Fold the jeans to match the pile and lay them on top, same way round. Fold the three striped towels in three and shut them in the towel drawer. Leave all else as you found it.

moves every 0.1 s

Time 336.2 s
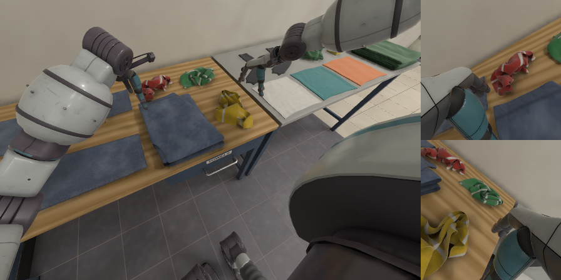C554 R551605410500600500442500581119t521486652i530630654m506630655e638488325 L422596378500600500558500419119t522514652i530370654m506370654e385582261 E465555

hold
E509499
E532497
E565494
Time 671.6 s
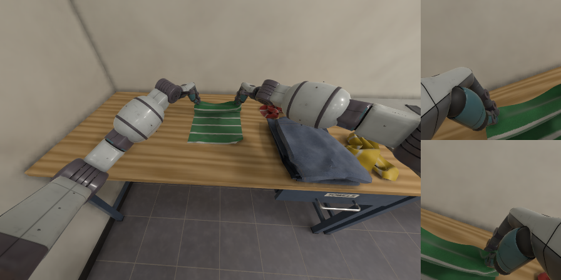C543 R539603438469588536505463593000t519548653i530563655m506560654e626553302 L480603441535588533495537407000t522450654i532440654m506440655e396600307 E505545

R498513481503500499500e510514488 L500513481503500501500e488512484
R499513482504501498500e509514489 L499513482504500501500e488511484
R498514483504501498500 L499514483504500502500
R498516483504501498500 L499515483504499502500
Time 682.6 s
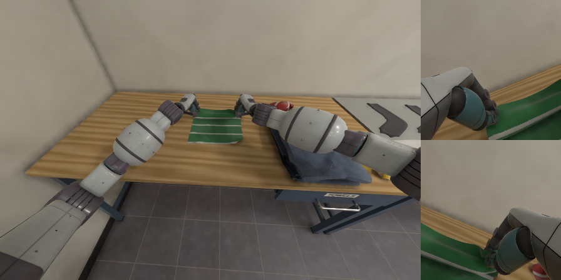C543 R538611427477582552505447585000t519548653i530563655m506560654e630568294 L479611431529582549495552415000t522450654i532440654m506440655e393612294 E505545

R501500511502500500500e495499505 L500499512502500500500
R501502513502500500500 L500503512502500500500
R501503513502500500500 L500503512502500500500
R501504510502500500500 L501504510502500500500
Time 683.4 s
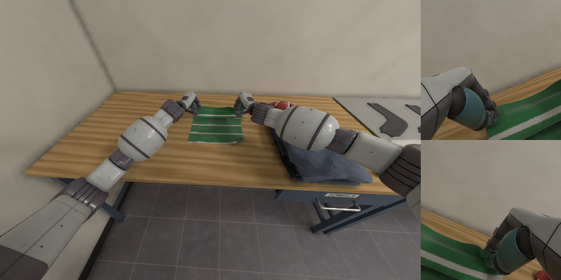C543 R539612435477580555504444583000t519548653i530563655m506560654e627570297 L480612438529580552495556417000t522450654i532440654m506440655e396611297 E505545

hold
hold
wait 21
R500498502499500500500 L500498503
R501495506 L500495506
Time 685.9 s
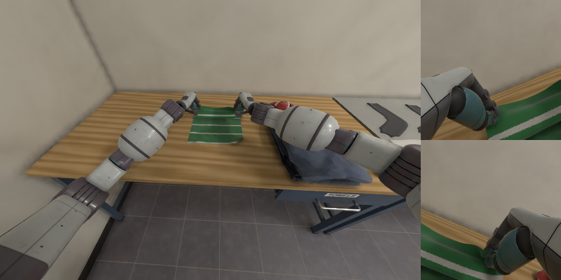C543 R539612435477580555504444583000t519548653i530563655m506560654e626570297 L480612438529580552495556417000t522450654i532440654m506440655e396611297 E505545

R501492510499500500500 L500492510499500499500
R501492512498500500500 L501491512498500499500
R500490514498500501500 L501490514498500500500
R501489514498500501500e494484510 L501490514498500500500
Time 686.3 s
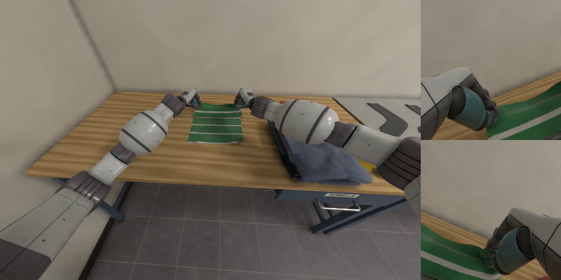C543 R539608440477581553505446584000t519548653i530563655m506560654e624566300 L480608443529581551496554416000t522450654i532440654m506440655e398607302 E505545

R501491513498500500500 L500490514498500500500
R501489514498500500500 L500490514498501500500
R501492514497499501500 L500490514498501499500
R502490515 L501491515498500499500
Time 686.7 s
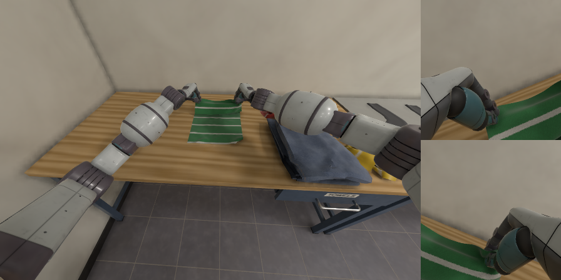C543 R539605445476583551505449586000t519548653i530563655m506560654e621560305 L480605448530582548495552415000t522450654i532440654m506440655e400602307 E505545

R501491515498500501500 L501491515498500499500
R501492515498500501500 L501492515498501499500
R501491515498499502500 L500492515498501499500
R501492514e492485508 L500492514498501499500
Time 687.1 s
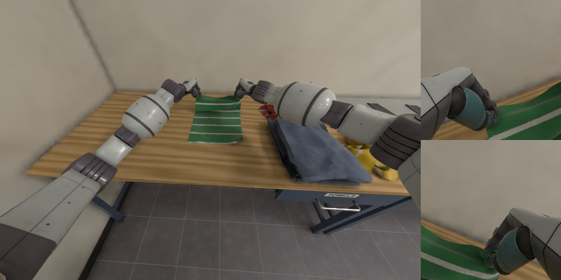C543 R539601451474584548505451587000t519548653i530563655m506560654e617555308 L481601455532583545495549413000t522450654i532440654m506440655e403596313 E505545

R502494512499499501500e493487507 L500493512
R501495509499499501500 L501495509499500499500
hold
R501498502 L500498501500500499500
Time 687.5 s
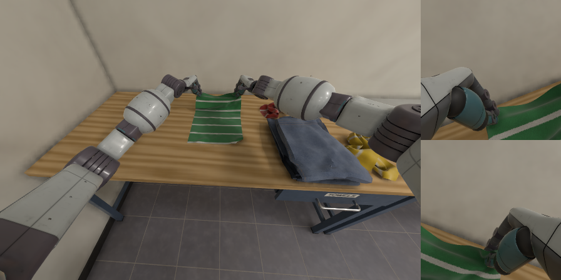C543 R540599456472584546505453588000t519548653i530563655m506560654e615551311 L481599459533584543495547412000t522450654i532440654m506440655e406593315 E505545

L499499500
hold
hold
hold
R500501499
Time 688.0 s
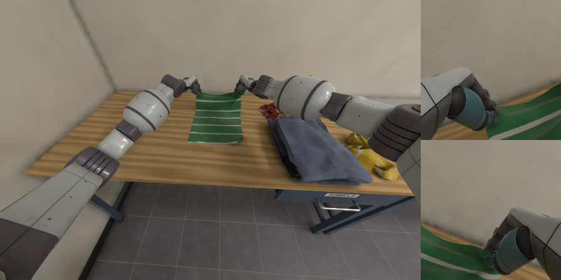C543 R540599456472584546505453588000t519548653i530563655m506560654e615551311 L481599459534584543496547412000t522450654i532440654m506440655e405593315 E505545

hold
hold
R500500500
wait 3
R500497497 L500498496
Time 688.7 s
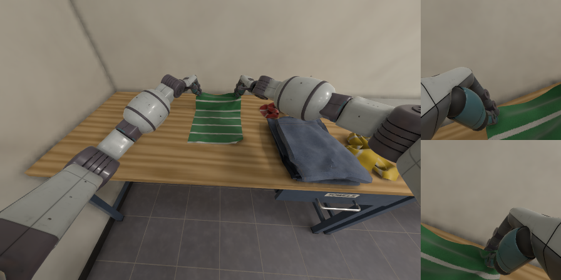C543 R540599456472584546505453588000t519548653i530563655m506560654e615551311 L481599459534584543496547412000t522450654i532440654m506440655e405593315 E505545

R499495492 L499496492e492499497
R499494487 L499494487
R498495484 L499495484500500501500
R499499484501501500500 L499500483
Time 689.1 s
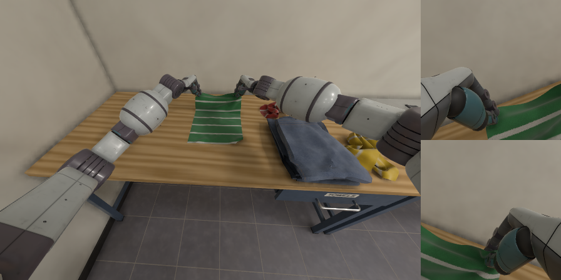C543 R539597451472584546505453588000t519548653i530563655m506560654e619551308 L481597454533584543495547412000t522450654i532440654m506440655e402594313 E505545

R499503484502501499500 L499503484502500501500
R498509484502500499500 L500508484503500501500
R499511485502500499500e509513490 L500512484503499501500
R499514485503501499500e507514491 L499514485502499501500
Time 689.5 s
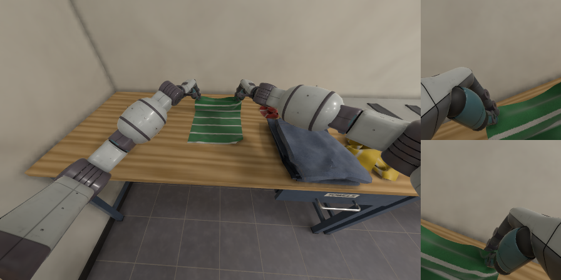C543 R539600444474583550505450586000t519548653i530563655m506560654e623557304 L480601447531583547495551414000t522450654i532440654m506440655e398600308 E505545

R498515485503501498500 L499515486503500501500
R499516486503501498500 L499515487503500501500
R500515488503500499500 L500515487503499501500
R499516488503500499500 L500515487503499501500
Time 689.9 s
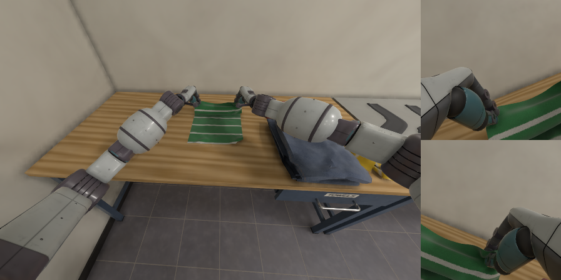C543 R539607438476581554505446584000t519548653i530563655m506560654e626564300 L480607441530581551495554416000t522450654i532440654m506440655e397606302 E505545

R499516488503501499500 L500516488503500501500
R499516489 L499516489
R499517490502500499500 L499516490502499500500
R499517492e502512494 L500517492
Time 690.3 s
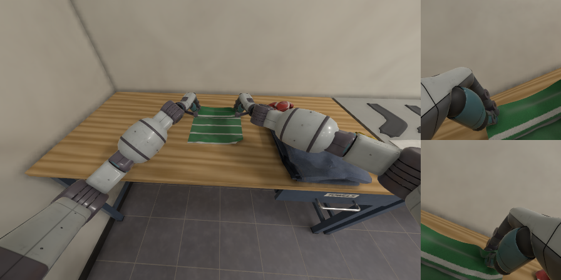C543 R538614433477579556505443582000t519548653i530563655m506560654e627571296 L480613437529579554496557418000t522450654i532440654m506440655e396612296 E505545

R500517493e501509495 L501517493e498508492
R501514495e500507496 L500514495e497504494
R500510497 L499510497
R500506498
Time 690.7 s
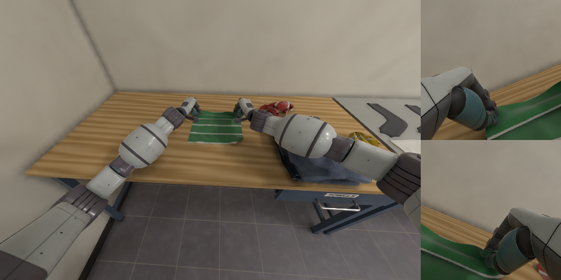C543 R538619432477579557505443582000t519548653i530563655m506560654e627575295 L479619435529579554496557418000t522450654i532440654m506440655e396615293 E505545

hold
R500500500 L500500500
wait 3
R500499500
hold
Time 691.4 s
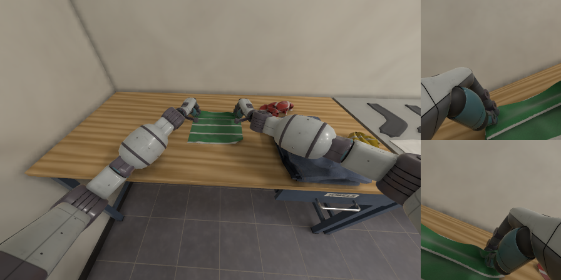C543 R538619431477579557505443582000t519548653i530563655m506560654e627575294 L479619435529579554496557418000t522450654i532440654m506440655e396615293 E505545

hold
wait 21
R500499497 L500500496
R500499493 L500500492
R500499490 L499499490
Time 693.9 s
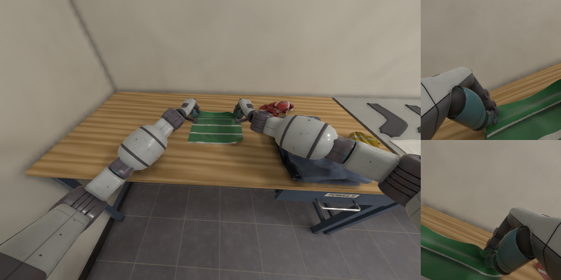C543 R538619430477579557505443582000t519548653i530563655m506560654e628575294 L479619433529579554496557418000t522450654i532440654m506440655e395616291 E505545

R499499490 L499498490
R499500491 L499499491500501500500
R499500491 L500500491
R500500494
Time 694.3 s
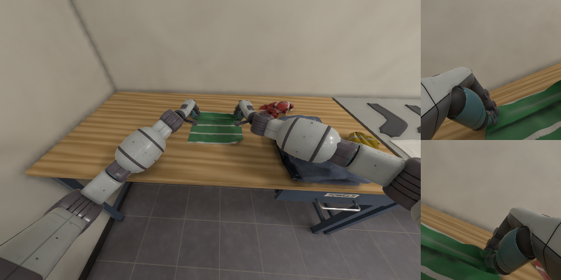C543 R538618426477579557505443582000t519548653i530563655m506560654e630576292 L479619429529579554495557418000t522450654i532440654m506440655e393616289 E505545

L500500498
hold
hold
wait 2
R500500498499500500500t505526489i499483492m500494496 L500500498499500501500t503472488i497515494m501506496
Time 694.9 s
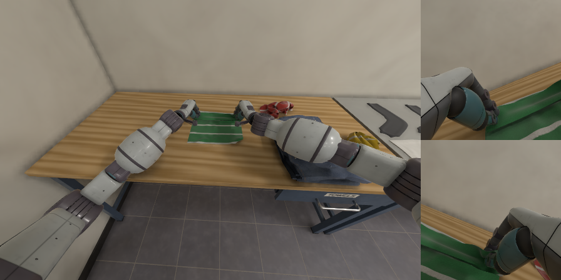C543 R538618425477579556505443582000t519548653i530563655m506560654e630576291 L479618429529579553495557418000t522450654i532440654m506440655e393617289 E505545

R500501496497501500500t504508496i500501499m499508500 L500500496498499501500t501492495i498501498m500491499
R499500493496501499500t503484500i500518501m500523501e503488503 L500500493496499501500t499517499i498479501m500477500
R498500491494501498500t502474501i501528500m500529502 L500500491494499502500t499522501i496469501m500471502
R499499491494501498500t501471502i500527500m501521501 L499500491493499502500t500527501i499475501m500480500
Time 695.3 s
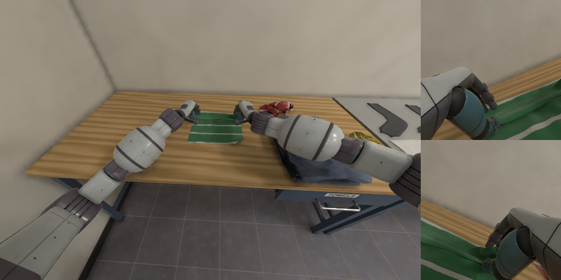C543 R538618423479582553505447585022t521537653i530578655m506580655e631572292 L479619426527583550495553415019t522461653i531424655m506420655e392615289 E505545

R498501490493501499500t500485500i500515499m500514499 L500500490493499502500i498483500m500486500
R499501491493501499500t500496500m500506500 L500500490493499502500m500494499
R499500491493500499500 L500500491493499502500
R499500491493500499500m500501500 L499500492493499502500
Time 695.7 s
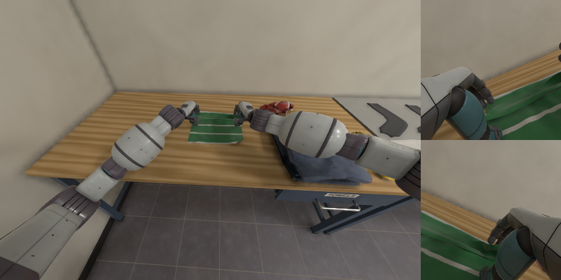C543 R538619418481588544505457590051t521522653i530593654m506593655e632568293 L479619421524588541495543410050t521477653i530407655m506407654e391613291 E505545

R499500491493500499500 L500500491493500502500
R499500492492501499500 L500500491493500502500
R500500492492501499500 L500501491493500502500
R499501491493500499500e500486504 L500500491493500502500e497492506
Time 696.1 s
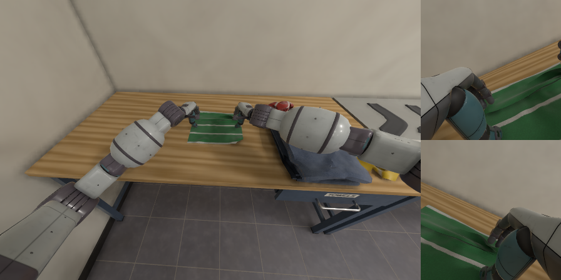C543 R537620414482592534506466594051t521522653i530593654m506593654e632563294 L479620417521592532495533406050t521477653i530407655m506407654e390611293 E505545

R499500490493500498500 L499499491493499502500e497491506
R499498490493500498500 L499499490493499502500
R500499489493501499500 L500500489493500502500
R500499487493501499500 L499498488493500503500
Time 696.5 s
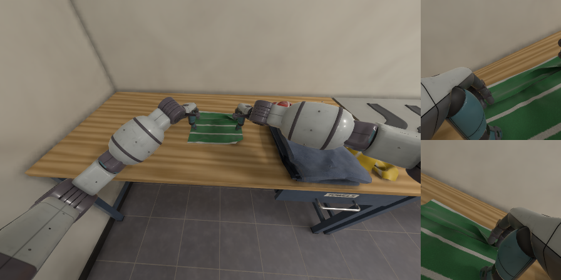C543 R537620409484595525506475597051t521522653i530593654m506593654e633559295 L478620412518596523494524403050t521477653i530407655m506407654e389608294 E505545

R500497486493500498500 L498496487493500503500
R500495487493500498500 L498496487493500502500
R500495488493500499500 L498496487494500502500
R501496490494498499500 L498495490495502502500
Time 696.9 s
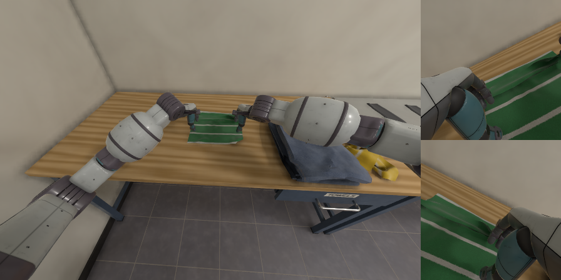C543 R537618403486598516505484599051t521522653i530593654m506593654e634555295 L477618406515598514494515401050t521477653i530407655m506407654e388606296 E505545

R501495492496495498500 L498495492496504502500
R501494493497494498500 L498495493497506502500
R501494492497494499500 L498495492497506502500
R501494492497494499500 L499494493497506502500
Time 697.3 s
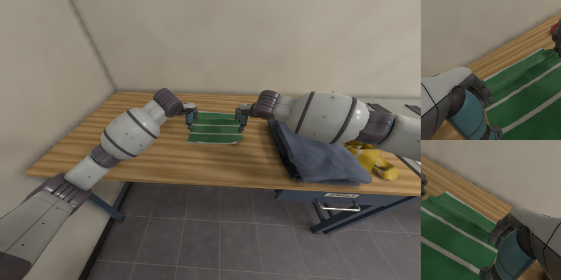C543 R538616399488599511497489599051t521522653i530593654m506593654e635552294 L476616403513599509485511402050t521477653i530407655m506407654e386603297 E505545

R501494493497494499500e504489498 L499493493497506501500
R501494494497494499500e504489498 L499493494497507501500
R501493494497493499500e504490498 L498493495498507501500
R500492494497493499500e504490498 L498493495498506502500
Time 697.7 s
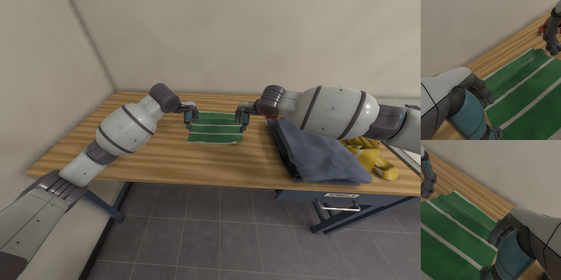C543 R538613396489599506487493599051t521522653i530593654m506593654e637548293 L476613400512599505476507403050t521477653i530407655m506407654e384600298 E505545

R500492495498494499500 L499492495497506502500
R501491496498494499500 L499491496497506501500
R501491497497494499500 L499491497498506501500
R500491498497494499500 L499491498498507501500
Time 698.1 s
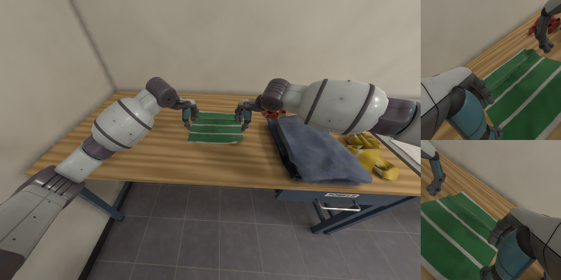C543 R539609394490599501478496597051t521522653i530593654m506593654e638544293 L475609398510600500467504406050t521477653i530407655m506407654e382597299 E505545

R500491498497494499500 L499492498497506501500
R500493499498495499500 L499493499497505501500
R500495500498496499500 L500494500498504501500
hold
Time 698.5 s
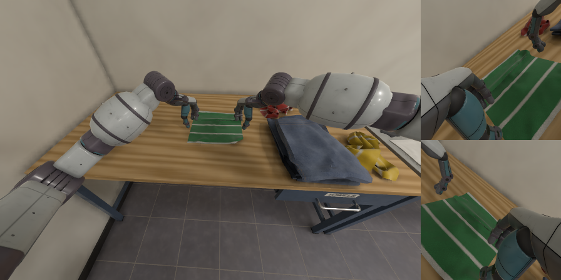C543 R539607394492600498472499596051t521522653i530593654m506593654e637542294 L475606397508600497461500408050t521477653i530407655m506407654e383594301 E505545

hold
R500500500
hold
R500500501 L500500501
R498500505500502500500 L503500505500498501500e503496504
R495500511499504499500 L507500510500496501500
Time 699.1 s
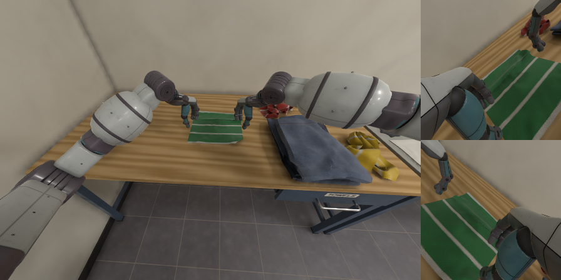C543 R538606395492600498472500596051t521522653i530593654m506593654e637542294 L475606398508600496461500408050t521477653i530407655m506407654e383594302 E505545

R492501517499506498500 L511500516499494502500
R490502522498507498500 L513503521498492503500
R490502524498508498500e477496521 L514503523499491503500
R492502523499509497500 L513502522499492503500
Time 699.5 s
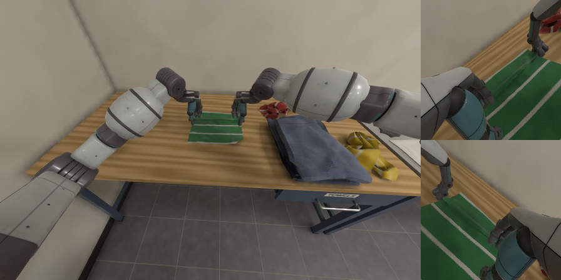C543 R535607402493600496480503598051t521522653i530593654m506593654e629541302 L480607405505600495470497405050t521477653i530407655m506407654e392593309 E505545

R493502521499509497500 L511502520499492503500
R493503520499508497500 L510502519499491503500
R494505520499508497500 L509505519500491503500
R495505519499509497500 L508505519500492503500
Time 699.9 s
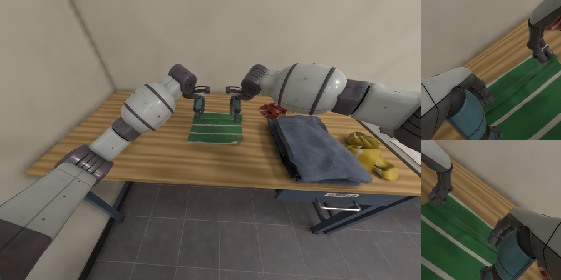C543 R532608412497600493495506600051t521522653i530593654m506593654e619541309 L485608415502600493484493402050t521477653i530407655m506407654e402591316 E505545

R496505518499509497500 L506506517499492503500
R497506517499508498500e479498513 L504506517499492503500
R498509517499505499500 L503509517500495502500
R500512517 L501512517
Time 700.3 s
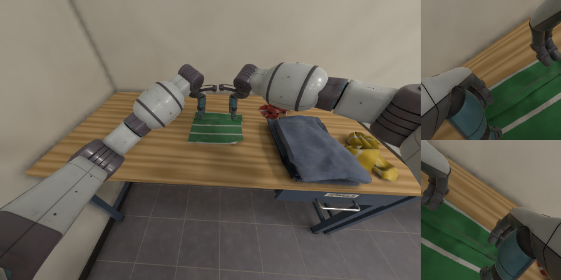C543 R531612420499600491506509599051t521522653i530593654m506593654e610541315 L487612422499600491494491401050t521477653i530407655m506407654e410589320 E505545

R501519513 L501517513
R501519510 L500518510
R501517505 L500516504
R500512501 L500511501
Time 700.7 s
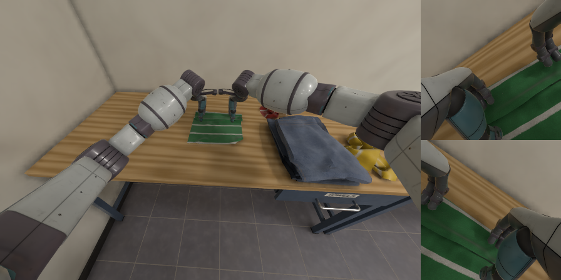C543 R531619424499600491506509599051t521522653i530593654m506593654e607546316 L486618426499600491494491401050t521477653i530407655m506407654e413590320 E505545

R500506499 L501506499
hold
L500500500
hold
hold
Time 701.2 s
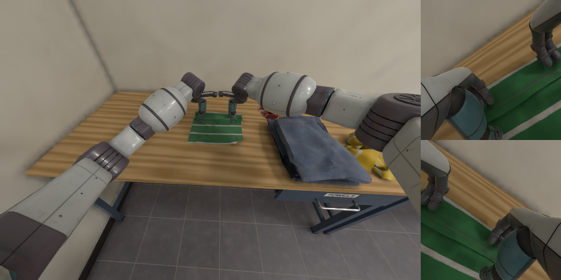C543 R531621424499600492506509599051t521522653i530593654m506593654e607547316 L487620426499600492494492401050t521477653i530407655m506407654e413591319 E505545

R500500499 L500500498
R499500497 L500500496
R499500494e503497499 L500500494
R499500492e505496498 L499500492e493501498
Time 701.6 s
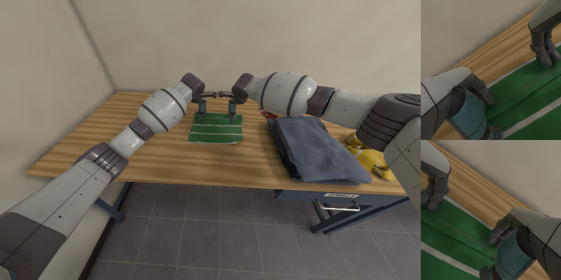C543 R531621422499600492506508599051t521522653i530593654m506593654e608546316 L487620425499600492494492401050t521477653i530407655m506407654e412592319 E505545

R500500491 L499500492e492501498
R500500491500500499500 L499500492500499499500e494502497
R500500492 L499500492
R499500492 L499500491
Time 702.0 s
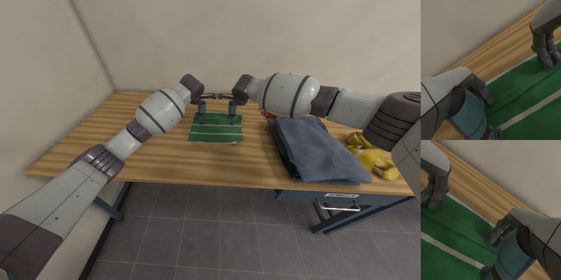C543 R531621419500600492506508600051t521522653i530593654m506593654e610545314 L486620421500600492495492400050t521477653i530407655m506407654e409593317 E505545

R499501491 L499500491
R499500491 L500500491
R500500492 L500500492
R500500492 L499501492
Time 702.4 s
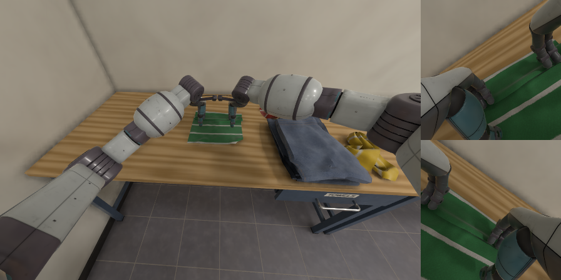C543 R530621415500600492506508600051t521522653i530593654m506593654e612546313 L486620417500600492495492400050t521477653i530407655m506407654e407594316 E505545

R500500492 L499500492
R499500491 L499500491
R499501493 L500500493
R500500495 L500500495
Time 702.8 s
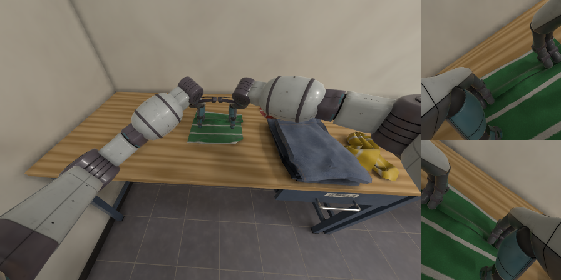C543 R530621412500600492506508599051t521522653i530593654m506593654e614546312 L486620414500600492495492400050t521477653i530407655m506407654e405595314 E505545

hold
L500501499
hold
hold
